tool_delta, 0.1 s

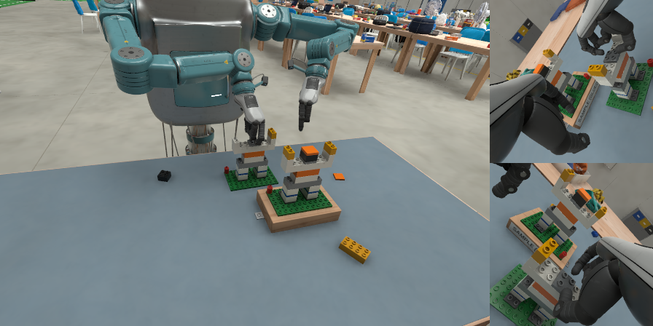R 45 381 658, 0 100 0, 33 0 -94, 15, tips 18 26 106, 17 68 107, 6 44 65. L 197 342 721, 1 100 0, 25 0 97, 24, tips 15 -20 124, 15 -75 125, 7 -44 74. Base. Camera 524, 3 57 82, 100 -6 0

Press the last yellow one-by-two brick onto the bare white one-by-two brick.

R489497481500500492501t500500500i500502500m500499507 L533512536500501508499t500500500i500501500m500500500 B500500500
